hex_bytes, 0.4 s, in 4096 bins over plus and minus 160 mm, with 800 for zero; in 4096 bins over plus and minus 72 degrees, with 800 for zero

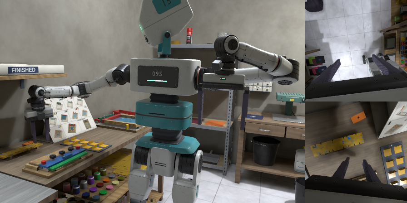R -575 418 1280, -1 99 13, 75 -8 66, 54. L 235 196 825, 0 100 0, -92 0 39, 128. Base. Camera 1275, 0 15 99, 100 -3 0

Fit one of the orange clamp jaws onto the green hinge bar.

C397818A17AA8969DB94E800800800800800800000804800800
